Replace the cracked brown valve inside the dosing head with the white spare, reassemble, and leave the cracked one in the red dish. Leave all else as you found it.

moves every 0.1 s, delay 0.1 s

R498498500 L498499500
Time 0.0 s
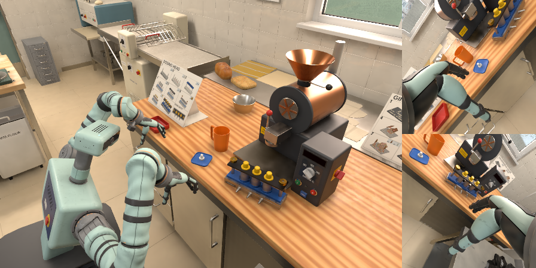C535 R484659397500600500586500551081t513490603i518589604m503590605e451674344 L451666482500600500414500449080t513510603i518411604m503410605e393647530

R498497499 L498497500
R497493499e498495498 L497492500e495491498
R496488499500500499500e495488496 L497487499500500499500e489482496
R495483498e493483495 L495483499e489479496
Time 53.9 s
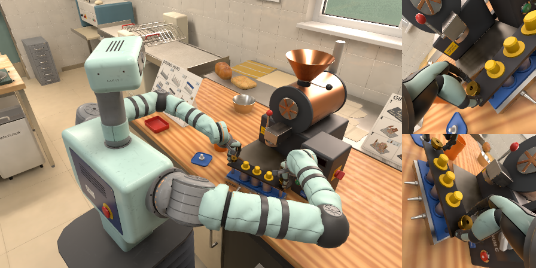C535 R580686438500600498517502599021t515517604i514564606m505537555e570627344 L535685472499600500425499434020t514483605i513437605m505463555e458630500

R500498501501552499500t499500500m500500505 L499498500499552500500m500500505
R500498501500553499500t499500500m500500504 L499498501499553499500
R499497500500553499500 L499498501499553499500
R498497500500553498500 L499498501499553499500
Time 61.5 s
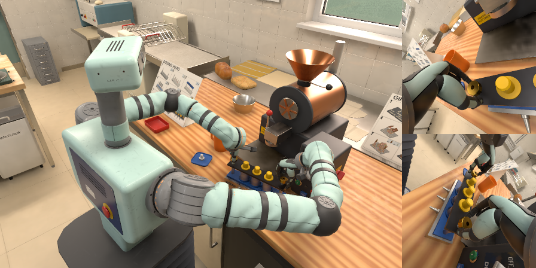C535 R580684438500600500440500580013t513522604i514558605m505537553e570631354 L535685472500600499495499400022t514485604i513436605m505463559e472623486

L500498500t499489500i500511500
Lt500497500i500503500
Rt502517495 Lt501492498i501508498m500500499
Lt502486496i502514496m500500497
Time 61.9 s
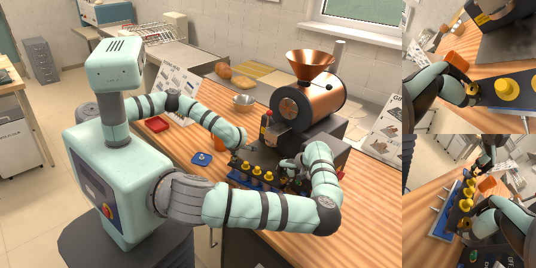C535 R580684438500600500440500580013t513522604i514558605m505537553e570631354 L536685472499600499495499400015t512480605i513441606m505464562e473623486

Lt501483495i502516495
Lt501483495i502517495m500500497
Lt501486496i502514496m500500497
Lt501491498i501509498
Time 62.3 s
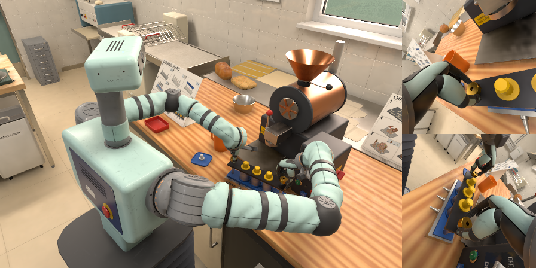C535 R580684438500600500440500580013t514521604i513558605m505537553e570631354 L536685472499600499495499400013t513479604i513442605m505464559e473623486

R499499500t501509498i501491498 Lt501493499i501507499m500500497
R500500501t499500500i500499500
R500501501t500499500i500501500 Lm500500497
R500502501t500499500i500501500
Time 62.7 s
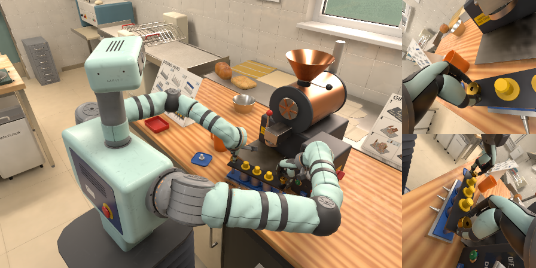C535 R580684438500600500440500580015t514521604i514558606m505537553e570631354 L536685472500600500495499400014t513479604i513442605m506464556e473623486

R500502501t500498500i500502500
Rt500498500i500502500
Rt499506499i500494499m500499509 Lt500492498m500499499
Rt499511498i500489498m500499507
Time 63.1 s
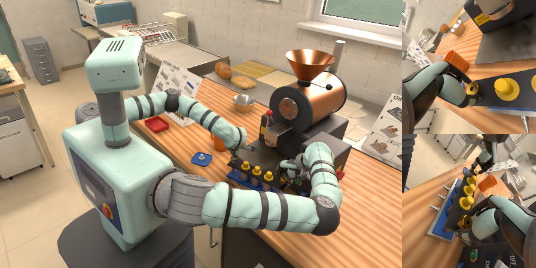C535 R581685439500600500440500580018t514518605i513561606m505537553e570632355 L536685472499600499495499400014t513479604i513442605m506464554e473623486

Rt500514497i501486497m500500502
Rt501508498i501492498m500500497
hold
Rm500500497
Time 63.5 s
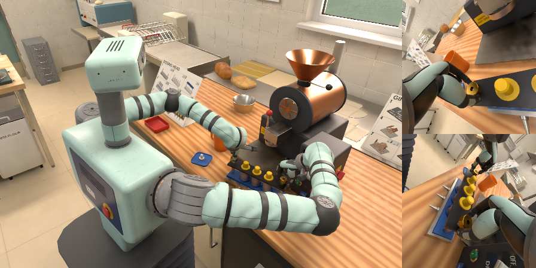C535 R580685439500600500440500580013t513521604i513558605m506537557e570632355 L536685472500600500495499400014t513479604i513442605m506463553e473623486

hold
hold
hold
Rm500501499
R498498499
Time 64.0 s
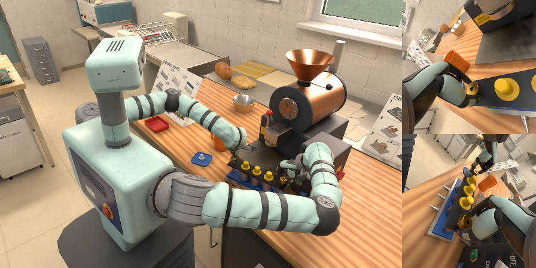C535 R580685439500600500440500580014t513521604i513558605m506537554e570632355 L536685472499600500495499400014t513479604i513442605m506463553e473623486

hold
hold
hold
R498497500t500506499i500493499 Lt501494499i501506499
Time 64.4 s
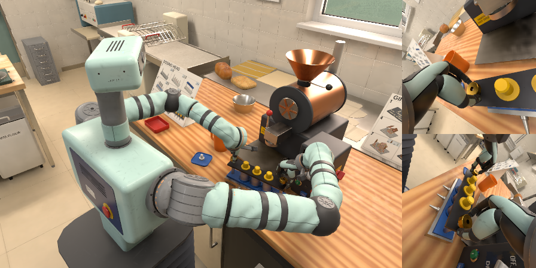C535 R580685439500600500440500580014t513521604i513558605m506538554e570631355 L536685472499600499495499400014t513479604i513442605m506463553e473623486

R498496500t500505499i500494499 L498497500i500506499m500500501
R498495499m500500501 L498495500
R498494499 L498494500t500495499i500505499m500500502
R498493500 L498493500
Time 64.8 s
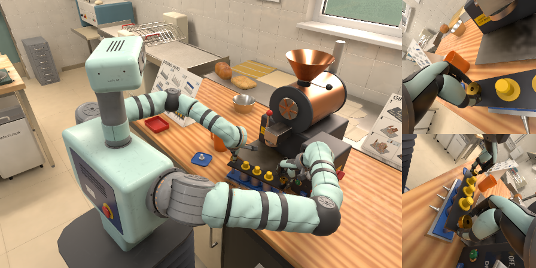C535 R580684439500600500440500580014t513521604i512558605m506538554e570631354 L536684472500600500495499400015t513480604i512441606m505463554e472623486

R498492500t501504500i501495499m500500501 L499493500
R498492500 L499493500m500500501
R499493500 L498493500t500494499i501506499
R499495500t500505499m500500501 L498495500t500493499i501507498
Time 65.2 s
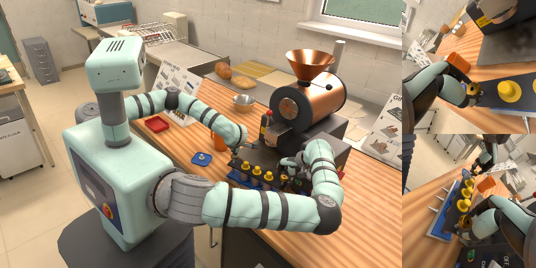C535 R580682439500600500440500580015t513520605i512558605m506537555e571630354 L536682472500600500495499400015t513480604i512441606m505463555e472621486

R498496500t500506499 L498497499t500492498i501508498m500500499
Rt500507499i501494499 Lt500491498i501509498m500500498
Rt500508498i501493498m500500499 L499498500t500489498i501510498
Rt500509498i501491498m500500498
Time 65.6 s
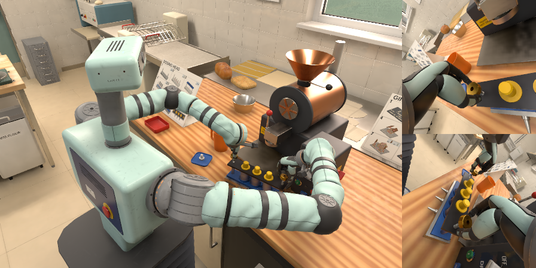C535 R580681439500600500440500580014t513521605i513558605m506537556e571629354 L536681472499600500495500400014t513479604i513442605m506463554e472620486

Rt500510498i501490498 L498498500
R499497499t501510497m500500498 L497497500500501500500i502511497m500499499
R500494498500502500500 L496495501
R501492496500507500500i502490497 L493495503500503500500
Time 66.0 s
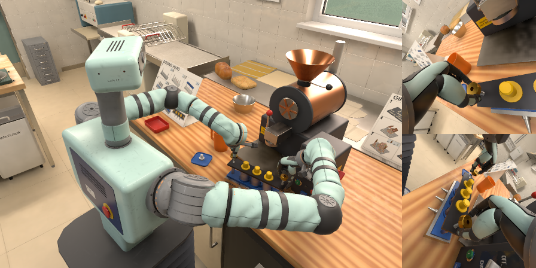C535 R581681438500600500440500580014t513522604i512558605m506537553e571629354 L536681472499600500494499400014t513479605i513442605m505462553e472620487

R505494491500516499500i502489497 L481505510500511500500
R509498485500525499500 L471519516500518500500
R509506483500530500500 L473533513500517499500
R508515483500531500500 L480543508500513499500
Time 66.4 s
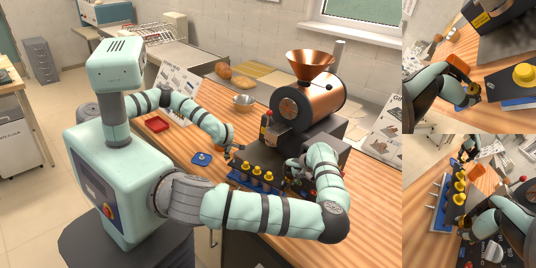C535 R584680434500600500466500594014t513521604i513558605m506537553e570626346 L528686477500600500476500403014t513479605i513442605m505462553e464623495

R507524483500531500500 L487546505500510500500
R505529483500531500500 L492543502500507500500
R503533485500531500500 L495535501500504500500
R500535487500531499500 L496525501
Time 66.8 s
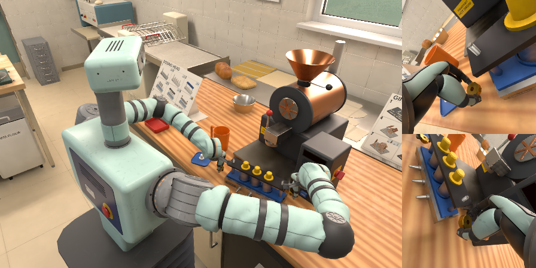C535 R587692426500600499514501599014t513521604i513558605m506537553e568625337 L523706479499600500463500407014t513479605i513442605m505462553e456638499

R499533490500530499500 L497515500500501499500
R499530492500528499500 L498508500
R499526495500521499500 L499504500
R499522497500512499500 L499501500
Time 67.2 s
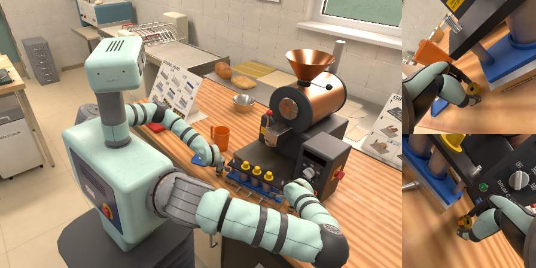C535 R587707422499600500554501584014t513521604i513558605m506537553e567632335 L522713479500600500461500408014t513479605i513442605m505462553e455643498

R499516499500505499500 Lt502489497i501510498
R498510500
R498505500
R499502500t501508498i501493498 Lt501492498i501508498
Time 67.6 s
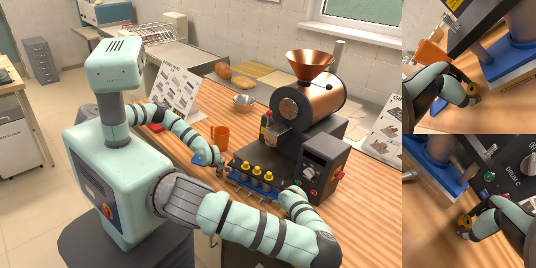C535 R587714422500600500560500580014t513521604i513558605m506537553e566639336 L522713479500600500461500408014t513479604i513442605m505462553e455643498

Rt500503500i500498500 Lt500497500i501503500
Rt500499500i500501500 Lt499501500i500499500
Rt500499500i500502500 Lt499501500i500499500
Rt500499500i500502500 L499500500t500502500i500498500
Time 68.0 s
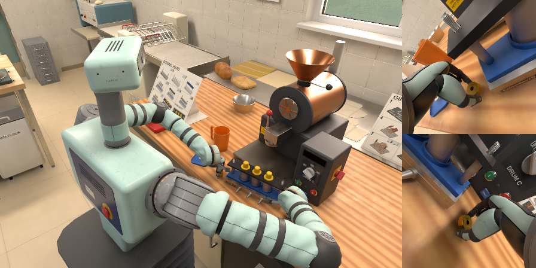C535 R587714422500600500560500580016t513519604i513558605m506537553e566639336 L522713479500600500461500408016t513480605i513440606m505462553e455643498

Rt500498500i500503500 Lt500503500i500498500
Rt500494500i500507500m500500501 Lt500506500i500495500m500501501
Rt500487500i500514500m500499505 Lt500511500i500490500m500501504
Rt500485500i500515500m500500505 Lt500510500i500491500m500500505
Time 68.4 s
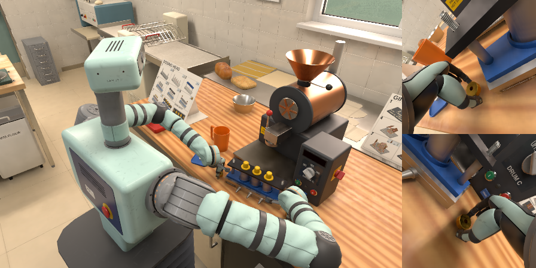C535 R588714422500600500560500580021t513516604i513563605m506537553e566639336 L522714479500600500461500408022t513484605i513437606m505462553e455643497

Ri500513500m500500505 Lm500500505
Rt500497500i500509500m500500505 Lm500500505
Rt500502500i500504500 Lm500501504
Ri500497500m500500503 Lm500501503
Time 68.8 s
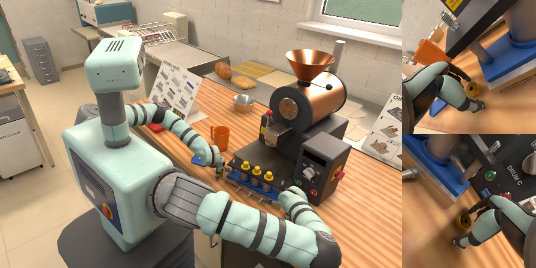C535 R588714422500600500560500580040t513504604i513578605m506537560e566639336 L523714479500600500461500408034t513493605i513429606m505463560e455643497

Rt500505500
Rt500508500i500491501m500500499 Lm500500501
Rt500512499i500488500m500500497
hold
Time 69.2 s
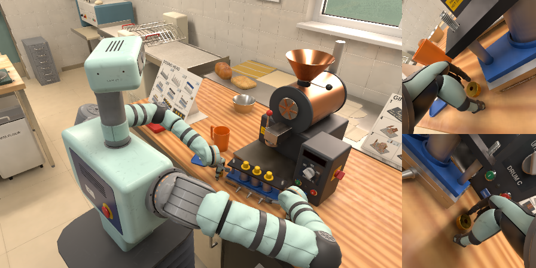C535 R588714422500600500560500580032t513511604i513573606m506537561e566639336 L522714479500600500461500408034t513493605i513429606m505464562e455643498

Rt500494500i500501499m500500502
Ri500506500
Ri500508500
hold
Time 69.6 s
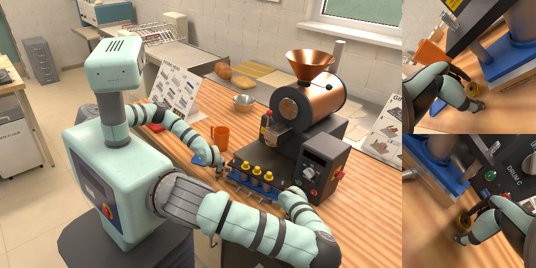C535 R587714422500600500560500580032t513509604i513570605m506537562e566639336 L522714479500600500461500408034t513493605i513429606m505463562e455643497

R499496500t500499500i500503500 L499496500
R498492500i500502500 L499493500
R498486501501501502500i500499500 L499489500500500499500
R499480504504501505500i500498500 L499484500498501497500
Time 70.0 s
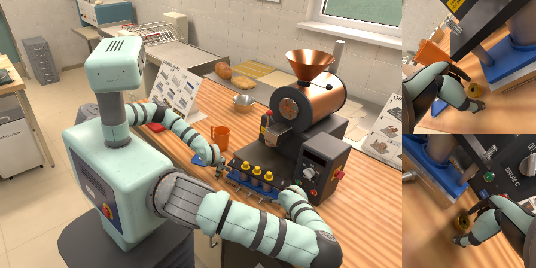C535 R587712422500600500560500580036t513507604i513574605m506537562e566639335 L523712479500600500461500408034t513493605i513429606m505463562e455643498

R499479508508500511500 L500482500496504493500
R499482511513499518500 L502483500493507487500
R499485514516500521500 L504486500490508483500
R500485515516501521500 L505489500489509481500
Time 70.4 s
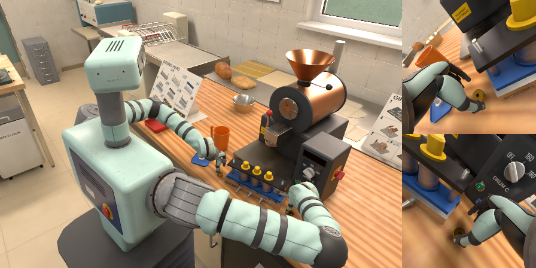C535 R587705426479597515560501580035t513507604i513572605m506537562e567633335 L524705479514599491455498411034t513493605i513429606m505463562e450640502

R500488513514500518500 L505490500489510480500
R500491509510500512500 L504490500490510481500
R499494505506500507500 L503492500492508484500
R498497501503500503500 L501494500494505489500
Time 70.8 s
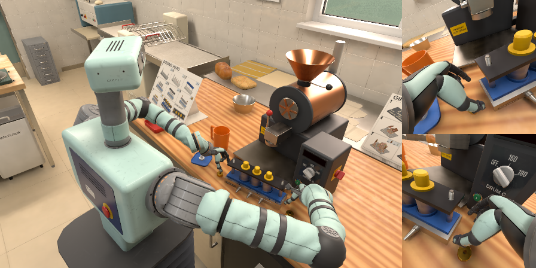C535 R587700432458585531560500580035t513507604i513572605m506537562e567635336 L528701478537589473442499418034t513493605i513429606m505463562e437643508

L500497500496503494500
R498498500
hold
hold
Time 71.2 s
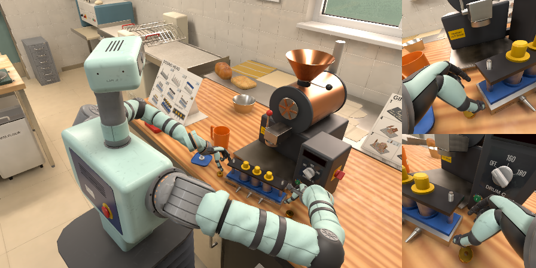C535 R587700432457584533560500580035t513507604i513572605m506537562e566637335 L528700478543584467439500421034t513493605i513429606m505463562e432644509

R497500502 L500501498
R495502504 L502503497
R493505507 L505506495e509504496
R491508509 L508508493e511506494
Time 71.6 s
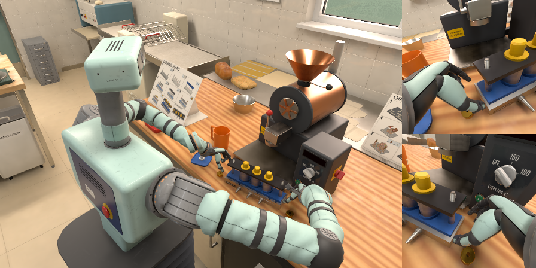C535 R586701433457584533560500580035t513507604i513572605m506537562e566637336 L530701477543584467439500421034t513493605i513429606m505463562e433645508

R491508509500501500500 L509508493e511508493
R490506508 L508507493e510507493
R491504506 L506504494e508505495
R494502504 L503502496e505503496
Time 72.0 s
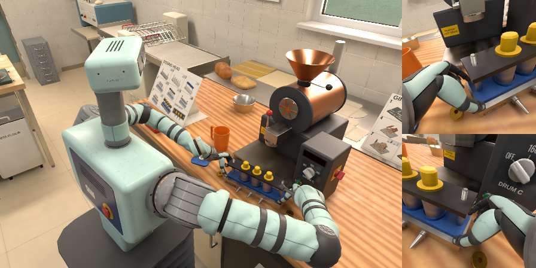C535 R582705437457584533561500579036t513506604i513572605m506537562e567639339 L534705474543584467439500421035t513494605i513429606m505463562e438648506

R496500503 L501501498e503502498
Lt500498500e502501499
Rt500502500 L500499500t500492500i500506500m500500499
L500499500500500499500t500487499i500512499m500500497
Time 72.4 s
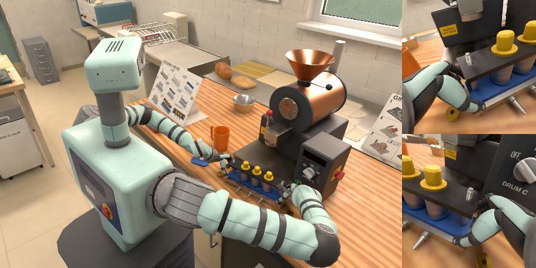C535 R581706438457584533561500579036t512506604i513572605m506537562e567639340 L535706473543584467439500421035t513494605i513429606m505463562e439649505

Rt500503500 Lt501483499i501515499
Lt501487499i501510499m500500497
Lt500489499i501508499m500500497
Rt500501500i500494500 Lt501482498i502516498
R499499501i500488500 Lt501471495i502526495m500500497
Ri500488500 Lt502468493i503529493
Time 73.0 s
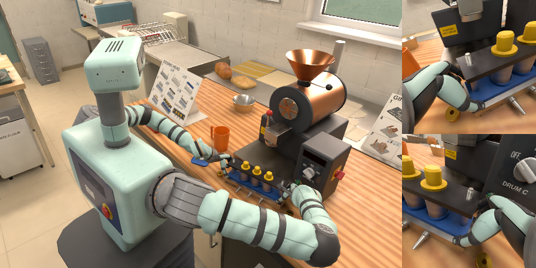C535 R581706438457584533561500579035t512506604i513571605m506537562e567639340 L535706473543584467439500421033t513493604i513431605m506463557e439650505

Rt501513500i501492500m500500499 Lt502467492i503530492m500500498
Rt502526497i502482497m500500497 Lm500500498
Rt503535493i503473493
R498501500m500500497 L499500500m500499498
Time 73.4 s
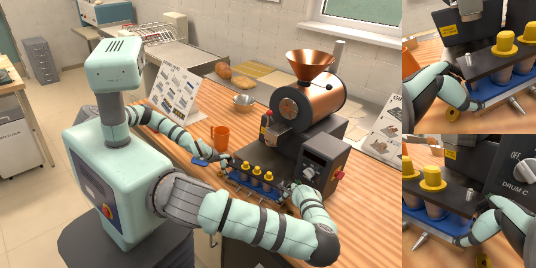C535 R581706438457584533561500579033t512506604i513568606m506537561e567639341 L535706473543584467439500421031t513492604i513432605m506463555e439650505

R498502500t502533493i503470492m500500497 L499502500
R498503500 L499503500
R499505501m500500497 L500504500
L500505500
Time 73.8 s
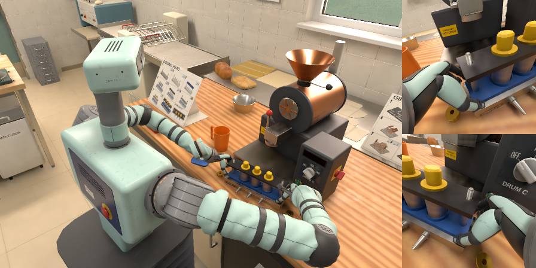C535 R581706438457584533561500579032t513508605i513568606m506537558e567639341 L535706473543584467439500421032t514491604i513432605m506462553e439650505

hold
Rm500500498
hold
hold
R498500500m500501498 L500499500
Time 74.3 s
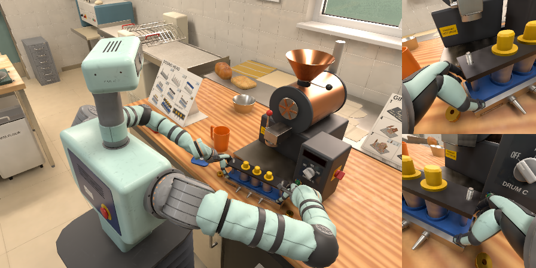C535 R581706438457584533561500579032t513508605i513568606m506537554e567640341 L535706473544584467439500421032t514491604i514431605m506462553e439650504

R498493500e502491500 L500493500
R499484501e503486499 L500484500
R499474500 L499474499
R498466499 L497466500e502479507
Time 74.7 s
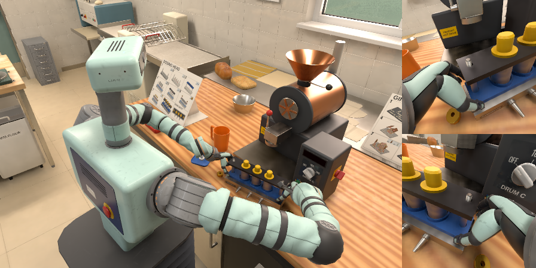C535 R581702438457584533561500579033t511508605i512568606m506538553e568637340 L535703473543584467439500421032t512492604i513432605m506462553e439648505

R498462500 L497463500e502475508
R498461500 L498464500
R499463500 L499463500
R500464499 L499464499
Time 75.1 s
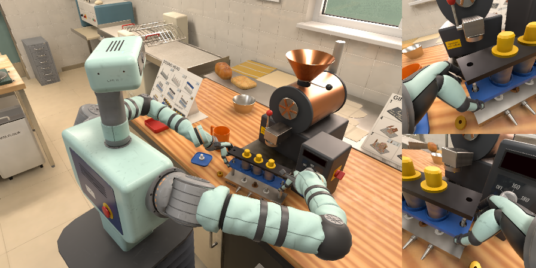C535 R581687438457584533561500579033t511508605i512568606m506538553e568628338 L535688473543584467439500421032t512492604i513432605m506462553e439640508

R500467497 L500468497500500500500
R503474491 L502475491
R506481485 L505483485e514490496
R510491478 L510491478e521496491
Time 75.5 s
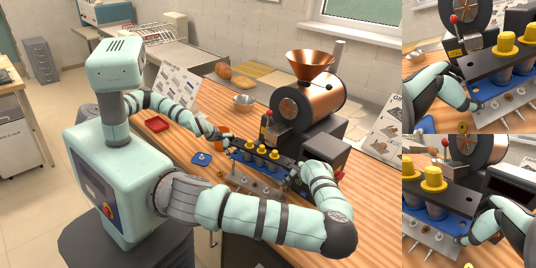C535 R583676435457584533561500579033t511508605i512568606m506538553e568621334 L536676470543584467439500420032t512492604i513432605m506462553e441632509

R513497473 L513497473e525501487
R514500471 L513501471
R514502470 L513501471
R513503471 L513502471
